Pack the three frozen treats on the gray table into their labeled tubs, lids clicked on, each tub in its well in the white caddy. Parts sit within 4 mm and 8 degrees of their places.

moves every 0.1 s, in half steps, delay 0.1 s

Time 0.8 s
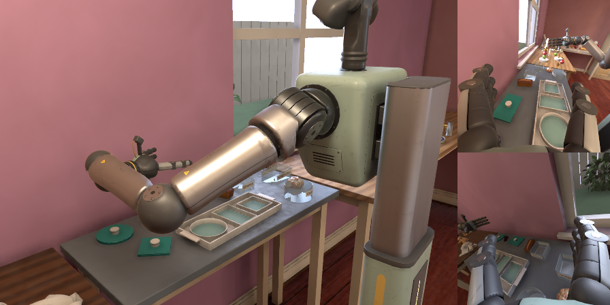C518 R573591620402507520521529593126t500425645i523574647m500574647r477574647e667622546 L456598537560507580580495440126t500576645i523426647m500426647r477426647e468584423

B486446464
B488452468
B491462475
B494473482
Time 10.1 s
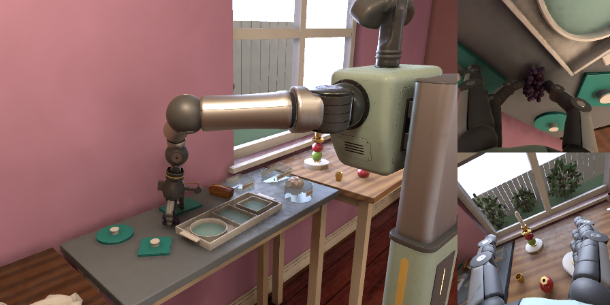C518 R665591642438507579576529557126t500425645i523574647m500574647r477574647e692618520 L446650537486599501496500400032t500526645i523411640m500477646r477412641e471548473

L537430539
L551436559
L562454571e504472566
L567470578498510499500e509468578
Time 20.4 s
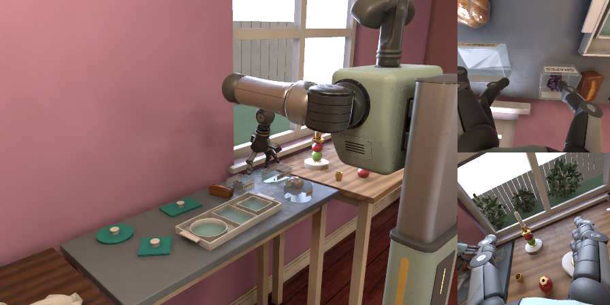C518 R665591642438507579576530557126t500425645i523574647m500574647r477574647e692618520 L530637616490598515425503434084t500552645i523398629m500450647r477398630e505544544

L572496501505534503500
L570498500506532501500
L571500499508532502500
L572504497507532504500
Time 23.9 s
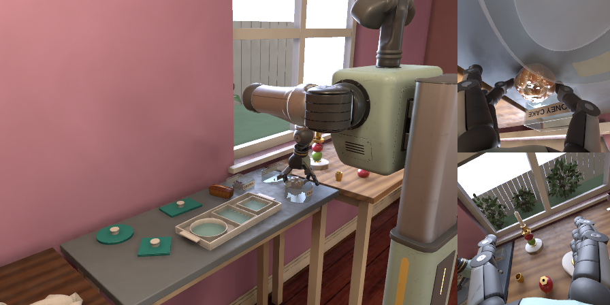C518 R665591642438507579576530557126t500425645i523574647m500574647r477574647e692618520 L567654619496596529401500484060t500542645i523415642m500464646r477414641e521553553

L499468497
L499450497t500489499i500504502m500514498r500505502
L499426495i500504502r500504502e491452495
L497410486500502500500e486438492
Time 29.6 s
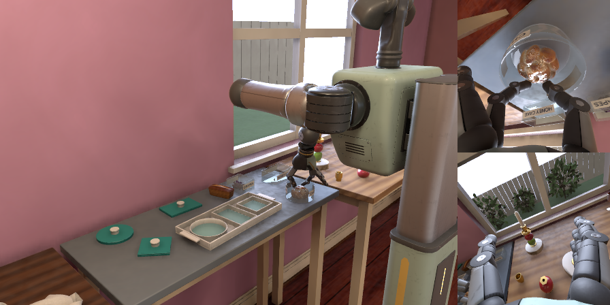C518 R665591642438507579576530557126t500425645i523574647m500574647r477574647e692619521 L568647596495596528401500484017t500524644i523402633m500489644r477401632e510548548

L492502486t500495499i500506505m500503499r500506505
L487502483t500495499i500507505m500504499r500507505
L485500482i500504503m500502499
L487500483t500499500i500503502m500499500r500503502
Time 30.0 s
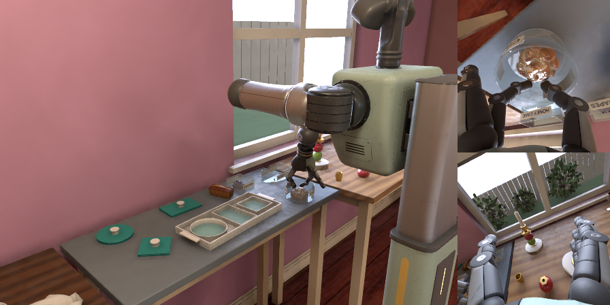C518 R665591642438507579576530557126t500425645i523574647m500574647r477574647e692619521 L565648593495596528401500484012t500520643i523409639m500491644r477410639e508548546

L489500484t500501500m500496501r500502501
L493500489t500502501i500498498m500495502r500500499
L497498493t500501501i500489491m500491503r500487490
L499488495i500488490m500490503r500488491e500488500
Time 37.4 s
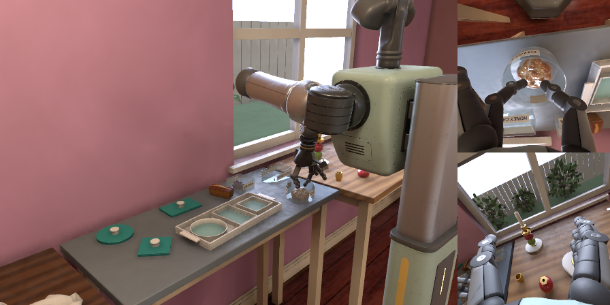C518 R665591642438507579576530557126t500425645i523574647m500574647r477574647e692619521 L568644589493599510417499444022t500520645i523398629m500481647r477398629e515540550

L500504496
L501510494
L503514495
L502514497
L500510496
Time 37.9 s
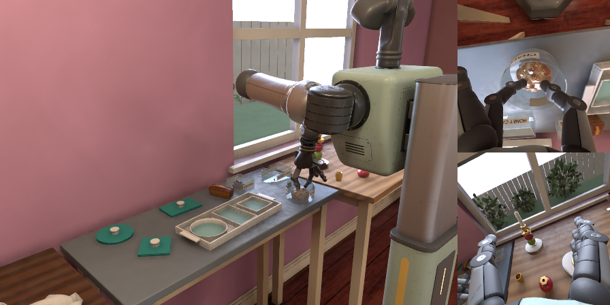C518 R665591642438507579576530557126t500425645i523574647m500574647r477574647e692619521 L568646588493599510417499444022t500520645i523398629m500481647r477398629e516542551

L499510497
L497510501t500501500m500501500
L497508501
L497506501
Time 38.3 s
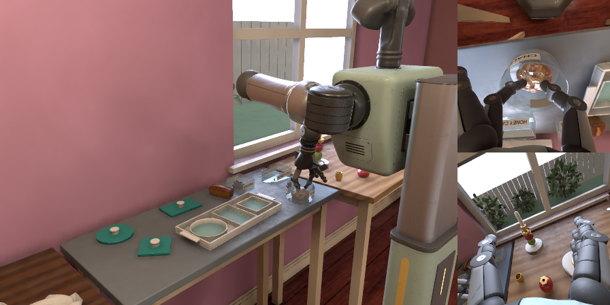C518 R665591642438507579576530557126t500425645i523574647m500574647r477574647e692619521 L568647588493599510417500444022t500520645i523398629m500481646r477398629e516542551

L496506502
hold
L497502498m500501501
L497492498
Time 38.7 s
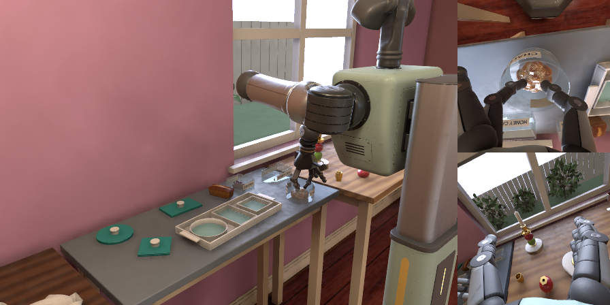C518 R665591642438507579576530557126t500425645i523574647m500574647r477574647e692619521 L568647589493599510417500444022t500521645i523398629m500481646r477398629e516543551

L497482498
L499482497
L502488497m500500499
hold
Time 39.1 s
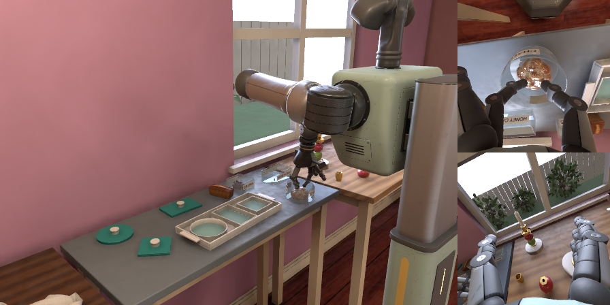C518 R665591642438507579576530557126t500425645i523574647m500574647r477574647e692619521 L567644589493599510417500444022t500521645i523398629m500482647r477398629e515541550

L499496497
Lm500499500
hold
L499496497t500502500m500497500
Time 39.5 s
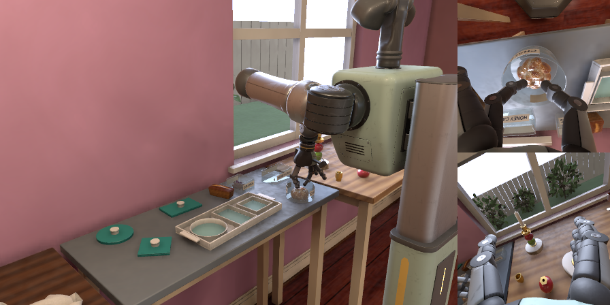C518 R665591642438507579576530557126t500425645i523574647m500574647r477574647e692619521 L567644589493599510417499444022t500521645i523398629m500481646r477398629e515541550

L498480496t500505500m500494500
L491464492500498500500t500509500m500491500
L464456474499492502500t500509500m500491500e477448479
L434458455500488504500e464430464
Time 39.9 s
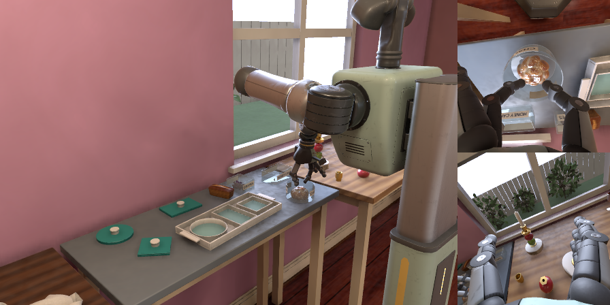C518 R665591643438507579576530557126t500425645i523574647m500574647r477574647e692618520 L566639588493599509418499443034t500527645i523398629m500475646r477398629e512534548

L415472444500484504500e441456450
L409490438498480503500e437482445
L408498439500480504500
L408500439499478506500
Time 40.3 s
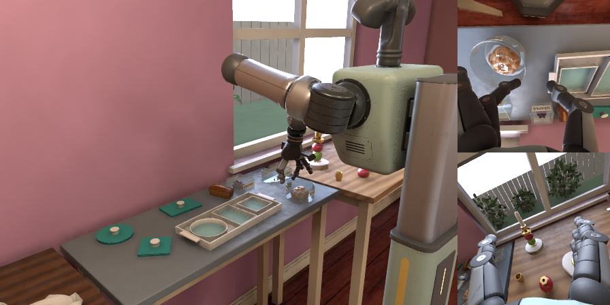C518 R665591642438507579576530557126t500425645i523574647m500574647r477574647e692618520 L547634575489599508426497433043t500531645i523398629m500470646r477398629e499528535

L411498439499478506500
L409498438500476507500
L407498437500474507500e450492428
L407500437500474507500e456492426
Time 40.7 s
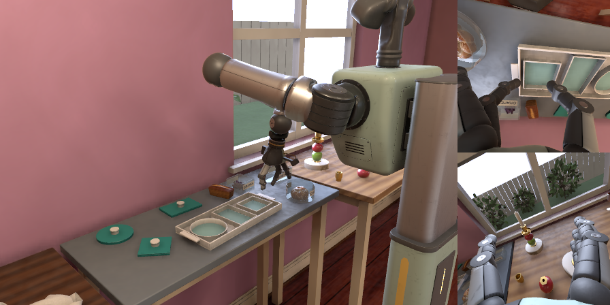C518 R665591642438507579576530557126t500425645i523574647m500574647r477574647e692618520 L527634562483598505439494421044t500531645i523398629m500470646r477398629e487527520

L408500439502476508500e458496423
R501498498500502500500 L408500439502474508500e461500418
L409500438502474508500e467502416
L409498438502474508500e472506415
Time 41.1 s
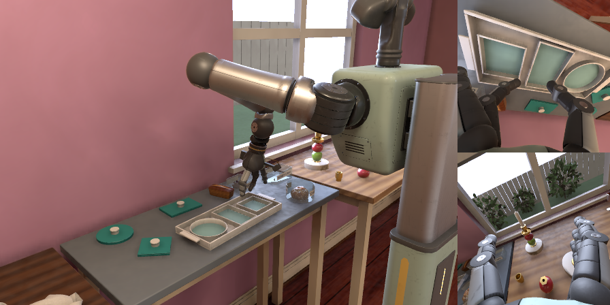C518 R665591642439507579577530557126t500425645i523574647m500574647r477574647e692618520 L507634548477597502456492410044t500531645i523398629m500470646r477398629e478527501

L410498440504474509500e476506413
L408500439504474509500e481508411
L406498438504474509500
L408498439504474509500
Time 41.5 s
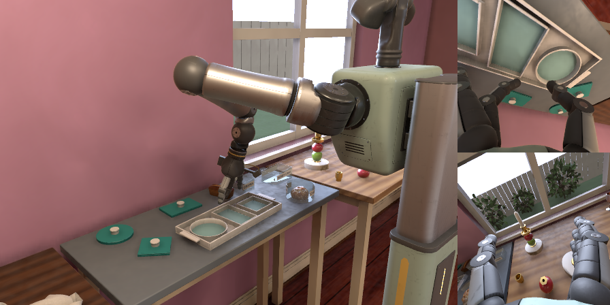C518 R665591642439507579577530557126t500425645i523574647m500574647r477574647e692618520 L487634535471596499475492403044t500531645i523398629m500470646r477398629e474529480

L410498440504476509500
L410500440505476510500
R501500498 L408502439505478510500
L408504439504478509500
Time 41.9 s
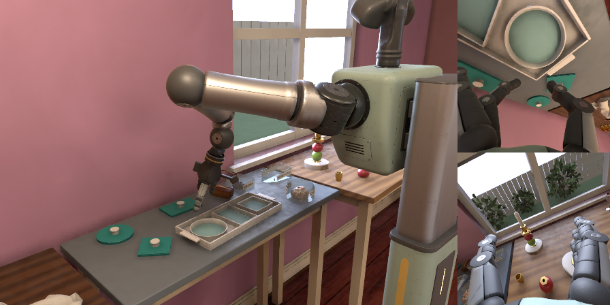C518 R665591642439507579577530557126t500425645i523574647m500574647r477574647e692618520 L466634521465594497494494400044t500531645i523398629m500470646r477398629e474534460

L410510440504480509500
L413520443505482508500
L420538447505484508500e513546445
L432550454505486508500e511546460
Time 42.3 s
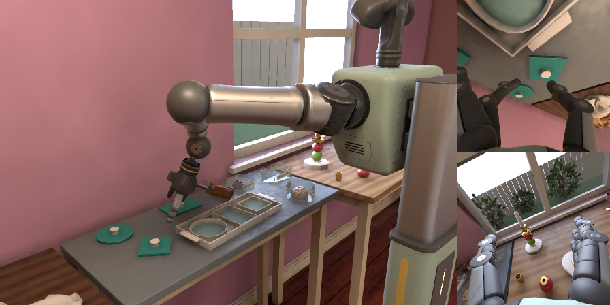C518 R665591642439507579577530557126t500425645i523574647m500574647r477574647e692618520 L447638508461592494509498400044t500532645i523398629m500470646r477398629e477542446

L456548469503490507500e504536479
L483536490502494504500
L499522497
L503508499
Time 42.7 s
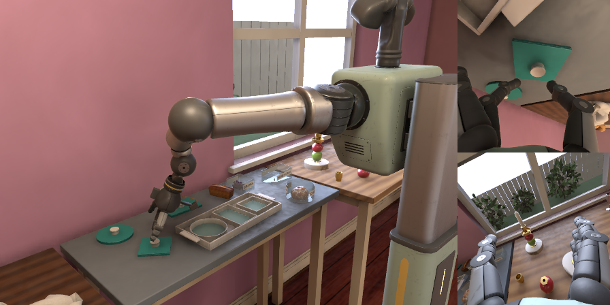C518 R665591642439507579577529557126t500425645i523574647m500574647r477574647e692618520 L438648502458591493516499401044t500532645i523398629m500470646r477398629e477547444

hold
hold
hold
hold
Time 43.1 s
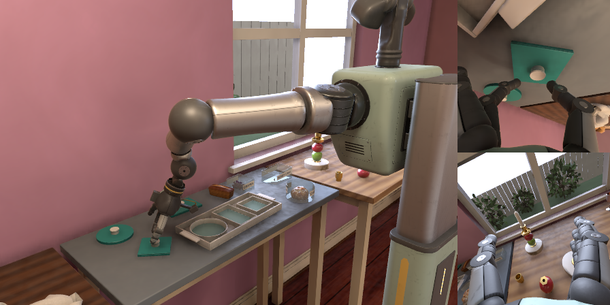C518 R665591642439507579577530557126t500425645i523574647m500574647r477574647e692618520 L438649502458591493516500401044t500532645i523398629m500470646r477398629e477547444

hold
hold
L503498502
L505498503
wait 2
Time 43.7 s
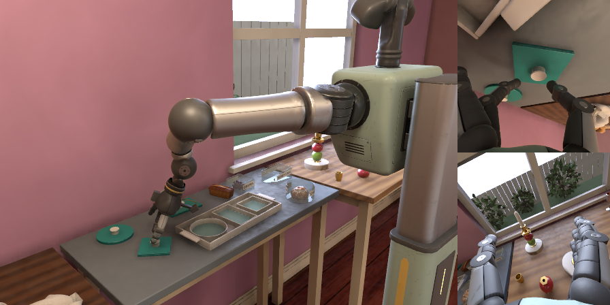C518 R665591642439507579577530557126t500425645i523574647m500574647r477574647e692618520 L439649503458591493516500401044t500532645i523398629m500470646r477398629e477547444

hold
L504508493t500497500m500503500
L506518487t500493500m500506500
L506524487t500490500m500509500
L504524493t500498500m500501500
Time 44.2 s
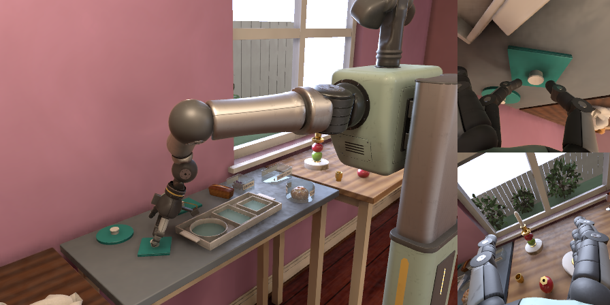C518 R665591642439507579577530557126t500425645i523574647m500574647r477574647e692618520 L439652501458591493516500401037t500528645i523398629m500474646r477398629e477548444

L504514498t500493498i500502502m500511497r500501502
Lt500499500i500499500m500501500r500499500
Lt500496501m500504501
Lt500499500m500502500
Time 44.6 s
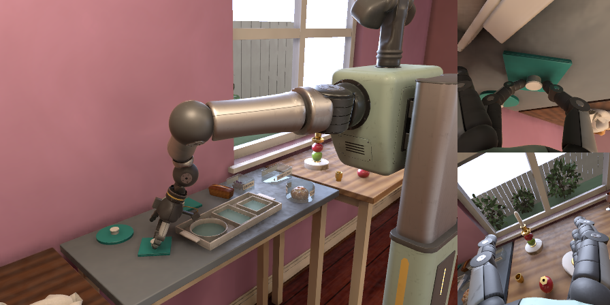C518 R665591642439507579577530557126t500425645i523574647m500574647r477574647e692618520 L440654501458590493516499401027t500523645i523398630m500478647r477397629e477548444

Lt500490497i500502502m500517494r500503503
Lt500481492i500505504m500530485r500505505
Lt500477490i500508506m500535482r500508507
Lt500477490i500507506m500535482r500508507
Li500506505r500507505
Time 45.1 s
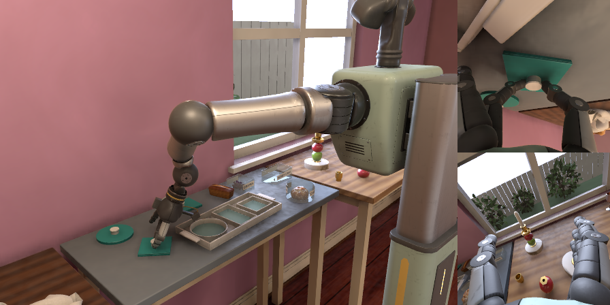C518 R665591642439507579577530557126t500425645i523574647m500574647r477574647e692618520 L439654501458590493516499401022t500521643i523404635m500481645r477404635e477548444

L500496500t500478491i500507504r500505504
L500486500i500506504r500503502
L502460501t500480493i500505503m500531485
L507434504t500486496i500507504m500523491r500501501
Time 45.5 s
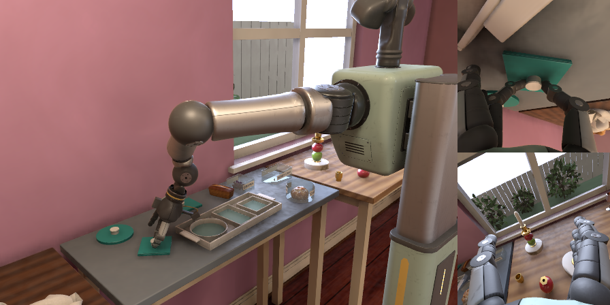C518 R665591642439507579577529557126t500425645i523574647m500574647r477574647e692618520 L439652501458591493516499401022t500521643i523411640m500481645r477411640e478548443

L514414516t500491498m500515495r500502501
L522408532t500488496m500519493r500501501
L537426558t500485495i500503502m500522491
L551456578t500483493i500503501m500524489r500497498e475464583
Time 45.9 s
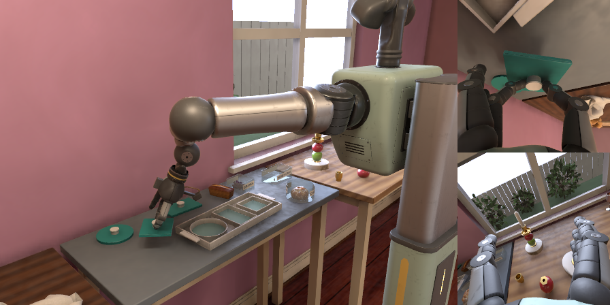C518 R665591642439507579577529557126t500425645i523574647m500574647r477574647e692618520 L443634506458591494516500401023t500522644i523418643m500481645r477415642e477544446

L560478590498504499500t500481493i500502501m500527488e476450605
L562492591496512495500t500479492m500529486e484452612
L558498585492526490500t500478491i500502500m500531485e491468595
L554498580490540485500t500481492i500501500m500527487e497482571
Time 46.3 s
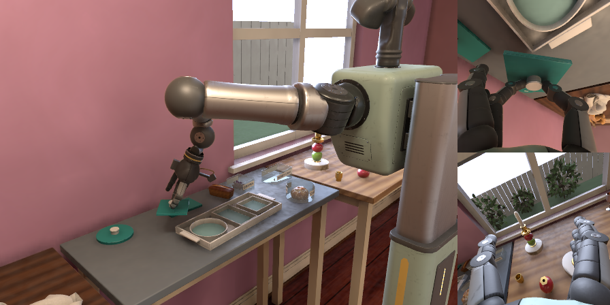C518 R665591643439507579577530557126t500425645i523574647m500574647r477574647e691618520 L455630526460591494509497400022t500521644i523420644m500481645r477414642e473535468

L550498572492546483500t500488496i500502501m500519493r500498499e500490554
L546498568493548484500t500492498i500502501m500513496e502490543
L541496563494550487500
L540496562494550487500t500491497i500501500
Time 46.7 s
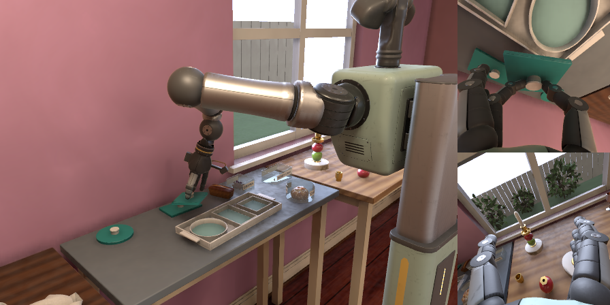C518 R665591642439507579577530557126t500425645i523574647m500574647r477574647e692618520 L465630542470595501474492404023t500522645i523422645m500481645r477413641e473532479

L539498559497550486500m500512496
L537500555498550487500
L536498552498552487500t500491497
L534498551499552490500i500499500m500511496r500499499
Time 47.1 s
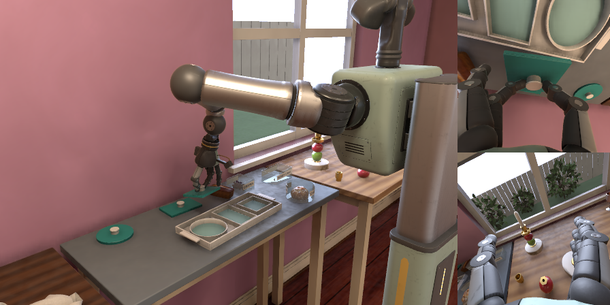C518 R665591642439507579577530557126t500425645i523574647m500574647r477574647e692618520 L474630556481598507439494421023t500522645i523423645m500481645r477412641e474532486

L534498551502550492500t500490497m500513496
L536498552503550490500t500491497m500511496
L534498551505550491500r500503501
L533498550507550492500r500504502
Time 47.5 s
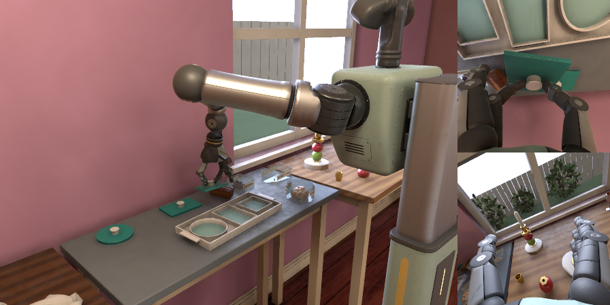C518 R665591642439507579577530557126t500425645i523574647m500574647r477574647e692618520 L481630568492599514413500451024t500522645i523422645m500481645r477412640e474533492

L534498551509550494500r500505503
L536498552508552495500m500512497r500506503
L536500552509552496500
L537500555512550496500
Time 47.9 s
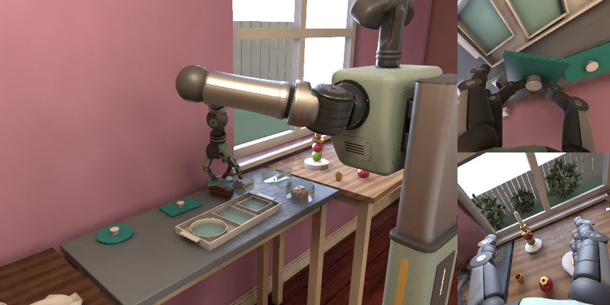C518 R665591642439507579577530557126t500425645i523574647m500574647r477574647e692618520 L489630580503598520401506488024t500522645i523422645m500481646r477418644e476534498

L538500556514550497500m500512496r500503501e510502534
L538500556515548498500e511500535
L541502560517548499500
L542504565517548499500
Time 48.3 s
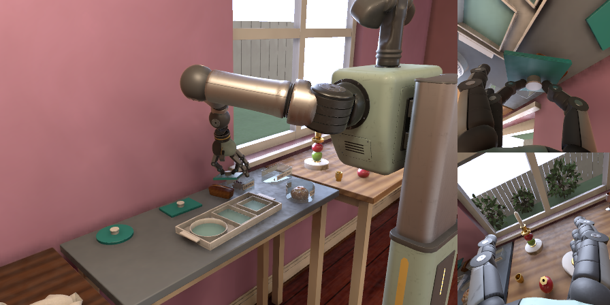C518 R665591642439507579577530557126t500425645i523574647m500574647r477574647e691618520 L497631593514595527404507526024t500522645i523422645m500481646r477422645e478535506

L547508573519548500500
L548514571519544500500t500492497m500511496
L536520552513530501500t500491497m500512496
L518520528509514501500t500492497m500511496
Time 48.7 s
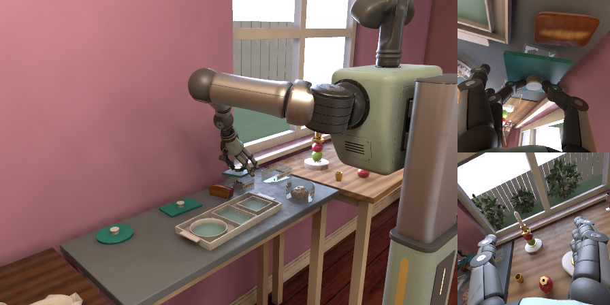C518 R665591643439507579577530557126t500425645i523574647m500574647r477574647e691618520 L507633609525591532418502557024t500522645i523422645m500481646r477422645e483539517

L508514510
L503506499
L501500498500500500500t500491497
Lm500512496
